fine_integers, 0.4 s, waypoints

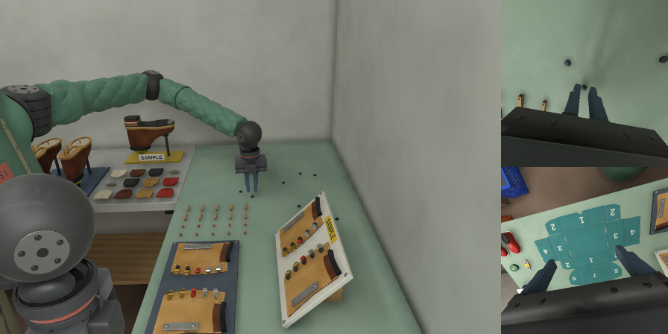R 548 -540 324, 0 0 -100, 0 100 0, 110. L 696 430 35, 0 0 -100, 100 9 0, 16. Base. Camera 734 -809 707, -3 90 -43, 100 1 -4
54775,-54004,32350,-4,-31395,-17,11000,69626,43039,3452,21197,23160,39,1637,0,0,0

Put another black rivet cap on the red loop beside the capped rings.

54771,-54001,32348,-7,-31384,-24,11000,69661,42881,1422,21219,23140,40,1637,0,0,2
